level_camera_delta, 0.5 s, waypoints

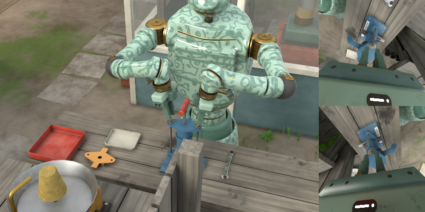R 23 1050 1340, 21 98 -6, 50 -5 87, 19. L 134 1047 1302, -19 98 8, -7 6 -100, 19. Base. Camera 1316, -1 60 80, 100 2 0

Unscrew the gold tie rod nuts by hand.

R501524499 L498521499494529502500
